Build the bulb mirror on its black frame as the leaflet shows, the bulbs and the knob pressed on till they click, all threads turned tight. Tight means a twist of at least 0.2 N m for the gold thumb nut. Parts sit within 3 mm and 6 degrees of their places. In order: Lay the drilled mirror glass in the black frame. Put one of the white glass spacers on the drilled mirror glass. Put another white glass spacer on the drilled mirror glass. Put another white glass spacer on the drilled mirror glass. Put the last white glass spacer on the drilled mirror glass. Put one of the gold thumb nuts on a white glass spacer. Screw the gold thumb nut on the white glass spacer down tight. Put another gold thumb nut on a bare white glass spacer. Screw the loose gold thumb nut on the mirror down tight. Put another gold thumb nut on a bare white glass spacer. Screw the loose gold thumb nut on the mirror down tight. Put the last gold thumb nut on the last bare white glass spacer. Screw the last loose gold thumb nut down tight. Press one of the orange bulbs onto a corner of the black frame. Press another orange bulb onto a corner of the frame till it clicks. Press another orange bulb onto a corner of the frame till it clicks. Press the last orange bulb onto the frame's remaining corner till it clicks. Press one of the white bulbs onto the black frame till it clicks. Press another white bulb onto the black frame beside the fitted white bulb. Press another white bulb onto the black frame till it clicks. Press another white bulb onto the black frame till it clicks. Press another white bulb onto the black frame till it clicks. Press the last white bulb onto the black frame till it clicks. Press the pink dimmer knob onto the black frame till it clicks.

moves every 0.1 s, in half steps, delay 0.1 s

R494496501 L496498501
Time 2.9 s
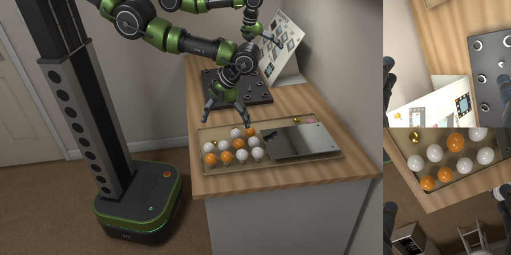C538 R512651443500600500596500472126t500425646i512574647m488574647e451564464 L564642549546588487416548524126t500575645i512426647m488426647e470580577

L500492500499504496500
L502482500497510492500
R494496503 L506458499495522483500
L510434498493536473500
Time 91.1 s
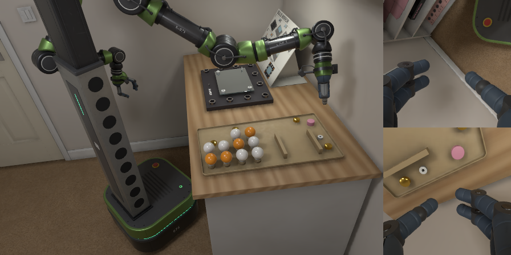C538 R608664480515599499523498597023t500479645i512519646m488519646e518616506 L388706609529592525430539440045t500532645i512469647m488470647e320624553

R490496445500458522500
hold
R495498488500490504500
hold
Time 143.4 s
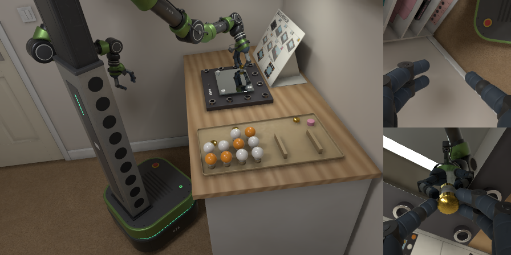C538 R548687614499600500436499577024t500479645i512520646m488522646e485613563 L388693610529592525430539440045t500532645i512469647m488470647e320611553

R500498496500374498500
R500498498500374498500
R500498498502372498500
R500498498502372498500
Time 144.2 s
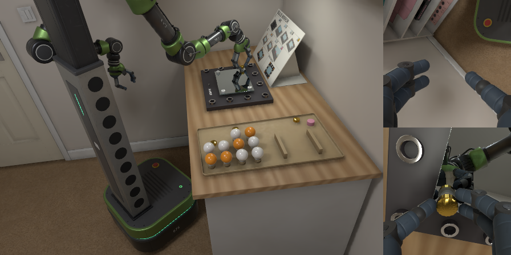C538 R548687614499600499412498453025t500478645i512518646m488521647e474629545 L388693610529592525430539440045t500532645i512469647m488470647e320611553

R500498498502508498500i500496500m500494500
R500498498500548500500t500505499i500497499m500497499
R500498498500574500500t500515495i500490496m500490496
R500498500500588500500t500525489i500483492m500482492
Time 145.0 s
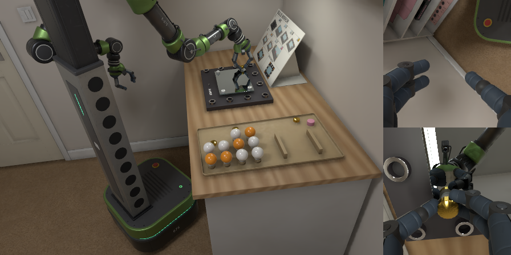C538 R548688614498600500400498503014t500483643i512511644m488517646e475627548 L388693610529592525430539440045t500532645i512469647m488470647e320611553

R502492502500598496500t500525488i500483493
R502492502500598498500
R502492502498598498500
R504492502498594498500
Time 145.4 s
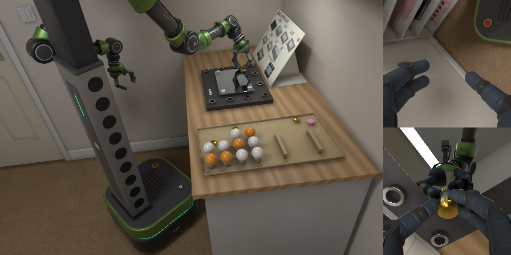C538 R547688614499600501415498552014t500483643i512511645m488517646e479622555 L388693610530592525430539440045t500532645i512469647m488470647e320611553

R504492502498578496500
R506492501498560496500
R500500498500482500500
hold
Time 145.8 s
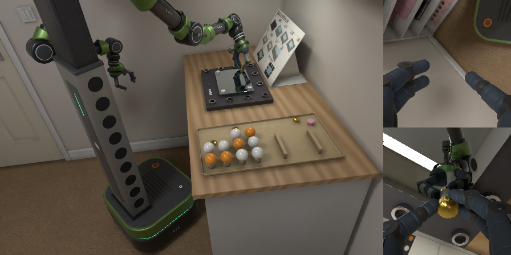C538 R547688614499600500440499580014t500483643i512510645m488517646e484615562 L388693610530592525430539440045t500532645i512469647m488470647e320611553

hold
hold
hold
Rt500514494i500491496m500485494
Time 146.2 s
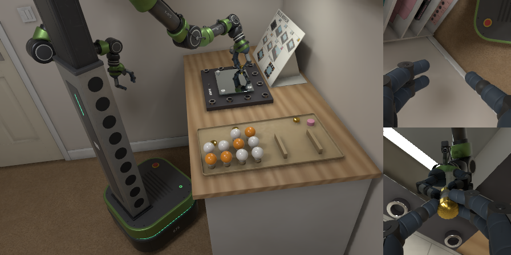C538 R547688614498600501428498569014t500483643i512510645m488517646e482618559 L388693610529592525430539440045t500532645i512469647m488470647e320611553

Rt500501500i500499500m500498500
Rt500499500i500501500m500501500
Rt500498500i500502500m500503500
R500500498500500500500t500497500i500503500m500503500
Rt500492500i500511500m500507500
Rt500486501i500519501m500511500
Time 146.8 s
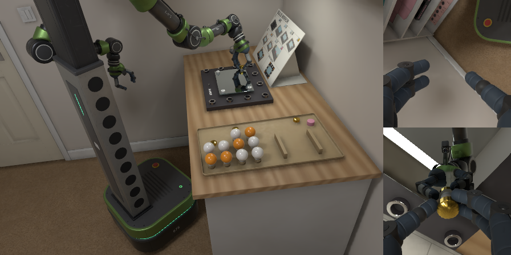C538 R547688614498600501427498569024t500478644i512516645m488521646e482618559 L388693610529592525430539440045t500532645i512469647m488470647e320611553

Rt500490501
Rt500495501i500510501m500506500
Rt500499501
R498488498
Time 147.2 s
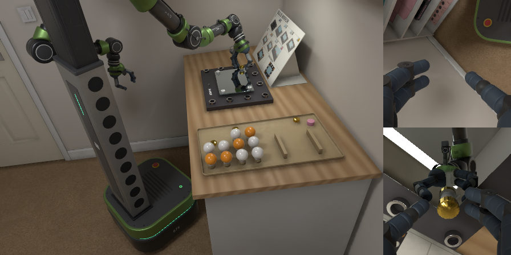C538 R547688614498600501427498569046t500468645i512531646m488530646e482618559 L388693610529592525430539440045t500532645i512469647m488470647e320611553

R498466498
R498454498
R500462498
hold
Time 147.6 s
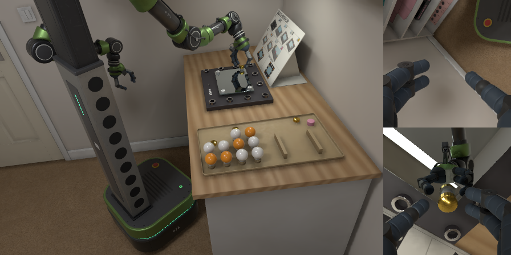C538 R547683614498600501427498569046t500468645i512531647m488530646e481619558 L388693610529592525430539440045t500532645i512469647m488470647e320611553

hold
hold
hold
R498498500500488500500t500503500i500497500m500497500
R498498500500474500500t500505500i500495500m500495500
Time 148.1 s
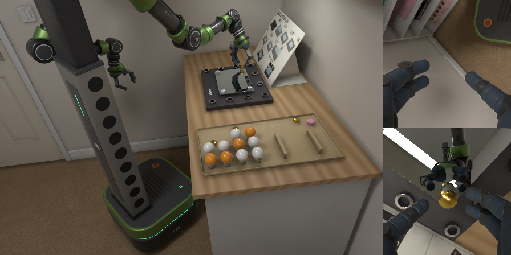C538 R547682614498600501427498569046t500468645i512531647m488530646e481619558 L388693610529592525430539440045t500532645i512469647m488470647e320611553

R500498500500464498500
R500496498500458498500t500505500i500495500m500496500
R500496498502456498500t500501500i500499500m500500501
R500496500502456500500t500508498i500494499m500494499
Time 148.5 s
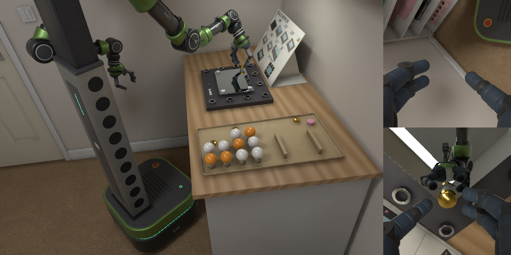C538 R547682614499600500418499557036t500473645i512527646m488526646e480621556 L388693610529592525430539440045t500532645i512469647m488470647e320611553

R500498500502456500500t500502500i500498500m500498500
R500498500500456498500t500509497i500493498m500493498
R500498498500456498500t500498501i500500501m500500501
R500496500500456498500
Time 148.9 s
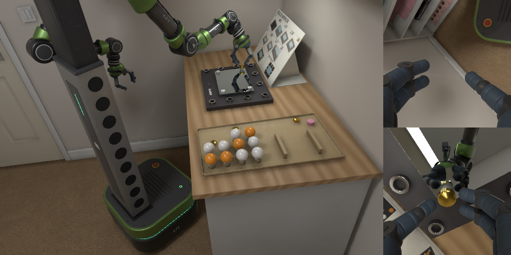C538 R548682614499600501406498535028t500478644i512523646m488522646e477624553 L388693610529592525430539440045t500532645i512469647m488470647e320611553

R500498500502456500500i500502501m500502501
R500498500502456500500m500501500
R502498500502456498500
R500498498500456498500
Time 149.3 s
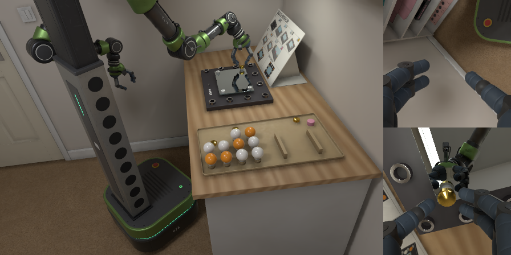C538 R548681614499600500400499509030t500476645i512523647m488523647e475626549 L388693610529592525430539440045t500532645i512469647m488470647e320611553

R500496498500458498500
R500496500500458500500
R500496500502456500500
R500498500502456500500
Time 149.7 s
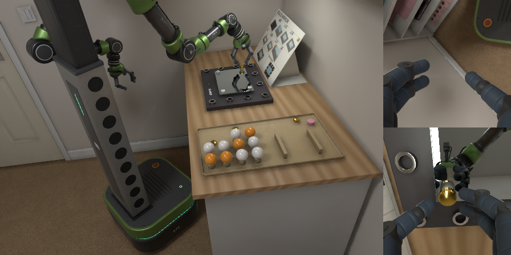C538 R548681614499600500401499488030t500476645i512523647m488523647e474628547 L388693610529592525430539440045t500532645i512469647m488470647e320611553

R500498498502456500500
R500496500500456498500
R500496500500456498500
R500498500500458498500
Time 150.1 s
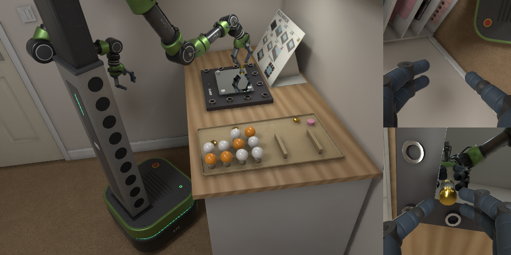C538 R548681614499600500406499465030t500476645i512523647m488523647e474629545 L388693610529592525430539440045t500532645i512469647m488470647e320611553

R500504498500464500500
R500512498502470500500
R498524498502480500500
R498532498
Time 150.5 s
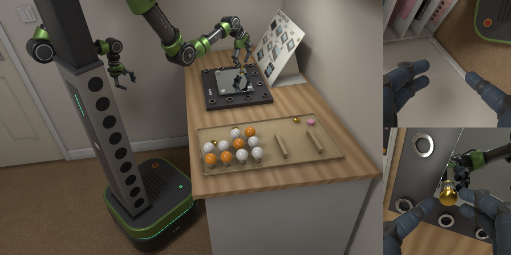C538 R548682614500600500417500445030t500476645i512523647m488523647e474629543 L388693610529592525430539440045t500532645i512469647m488470647e320611553

R498528500500494500500
R500516498500498500500
hold
hold
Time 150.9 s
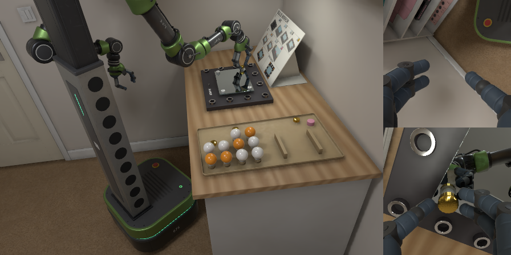C538 R548686615500600500419500442030t500476645i512523647m488523647e474629543 L388693610529592525430539440045t500532645i512469647m488470647e320611553

R498500498
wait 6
R498502500500502500500t500505500i500495500m500495500
R498504500500504500500
Ri500495500m500495500
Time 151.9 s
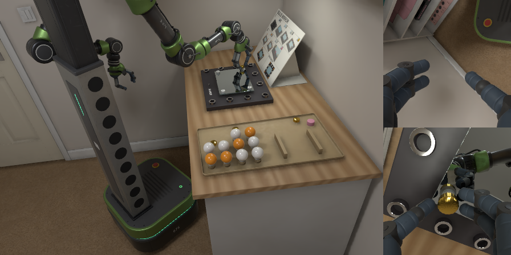C538 R548686614500600500419500442029t500476645i512522647m488523647e474630543 L388693610529592525430539440045t500532645i512469647m488470647e320611553

Rt500505500i500495500m500495500
Rt500500501i500495500m500495500
R498498498500502500500t500501500i500499500m500499500
R498498498500512500500t500511496i500492497m500491497
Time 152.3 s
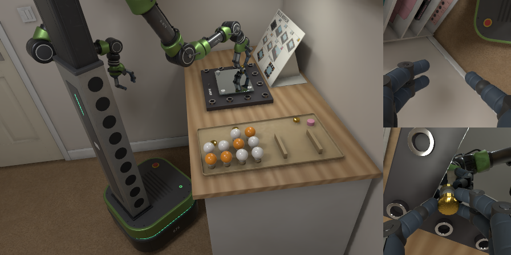C538 R548687615500600500418500443020t500480646i512517647m488517647e474629543 L388693610529592525430539440045t500532645i512469647m488470647e320611553

R500498498500524500500t500523489i500484493m500483493
R500498498500536500500t500531483i500477489m500477489
R500496498500540500500
R498496498500532498500i500478490m500476489
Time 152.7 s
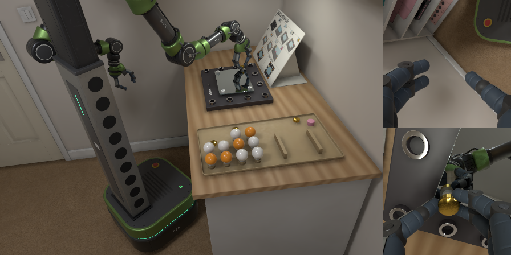C538 R548687615499600500411499454015t500483644i512515646m488516646e474629544 L388693610529592525430539440045t500532645i512469647m488470647e320611553

hold
hold
hold
hold
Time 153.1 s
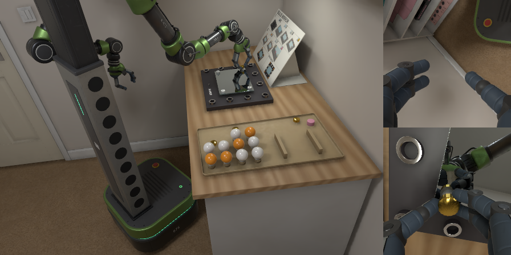C538 R548687615500600500407500463015t500483644i512515646m488516646e473629545 L388693610529592525430539440045t500532645i512469647m488470647e320611553

hold
Rt500522489i500483493m500482492
Rt500508497i500494498m500494498
R498494498502502500500t500499500i500501500m500501500
Rt500498500i500502500m500502500
Rt500497500i500503500m500503500
Rt500497500i500504500m500503500
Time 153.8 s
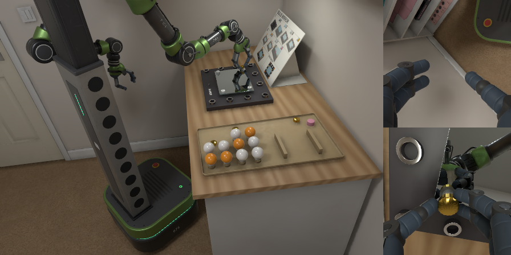C538 R548687614500600500407500464020t500480645i512517646m488518647e473629544 L388693610529592525430539440045t500532645i512469647m488470647e320611553

Rt500492500i500509500m500508500
Ri500509500m500507500
Rt500496500i500506500m500505500
hold
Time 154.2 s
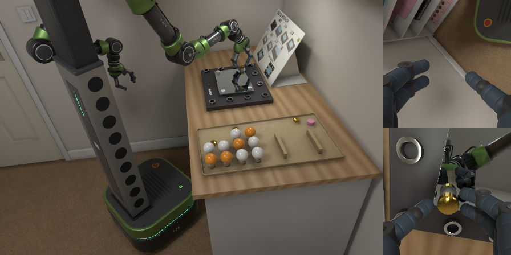C538 R548687615500600500407500464035t500473645i512525646m488525647e473629544 L388693610529592525430539440045t500532645i512469647m488470647e320611553

R500496498t500503501i500497501m500498500
R500474496500504500500t500506499i500495499m500494499
R503454492500512500500t500502500i500498500m500497500
R514450480500532500500t500509497i500493498m500493498
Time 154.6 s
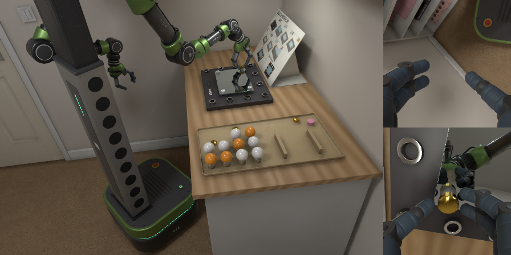C538 R548684614500600500406500466029t500477645i512523646m488522646e473629544 L388693610529592525430539440045t500532645i512469647m488470647e320611553

R523464467500556500500t500499501i500500501m500501501
R533478454500578500500
R543490447500594500500i500503501m500503501
R546494443500604500500
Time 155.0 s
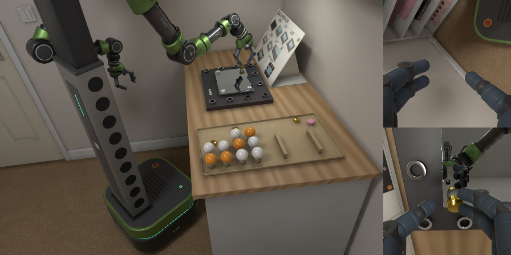C538 R552680609500600501400500494028t500477645i512522647m488522647e475628545 L388693610529592525430539440045t500532645i512469647m488470647e320611553

R548496441500608498500
R548496439500610498500
R548498437502612496500
R546498437505610493500
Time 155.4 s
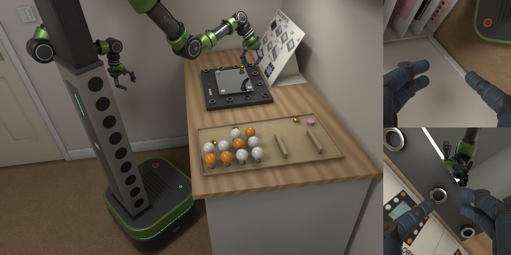C538 R560680600500600501414499550030t500476646i512523647m488523647e481624548 L388693610529592525430539440045t500532645i512469647m488470647e320611553

R543498435509610491500
R541498435513608489500
R539498433517608486500
R537498434522606484500
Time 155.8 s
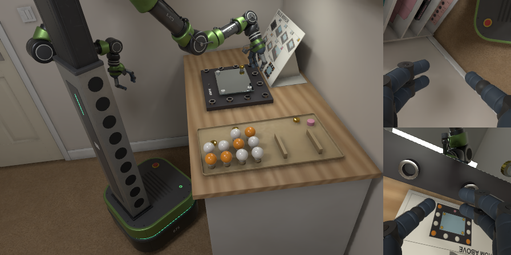C538 R568680589508599506464497593030t500476646i512523647m488523647e489620549 L388693610529592525430539440045t500532645i512469647m488470647e320611553

R535498432528606481500
R533498430532604480500
R531498430536602480500
R529498431538602482500
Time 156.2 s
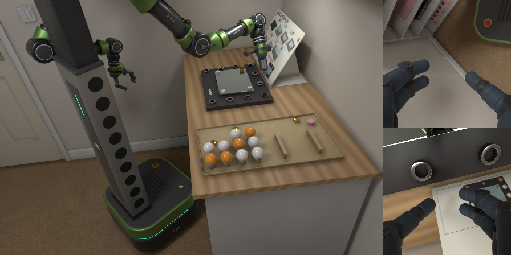C538 R573680581522597513512484598030t500476646i512523647m488523647e490621544 L388693610529592525430539440045t500532645i512469647m488470647e320611553

R529500429541602486500
R529500429541602492500
R528500427542600496500
R528498427542600502500
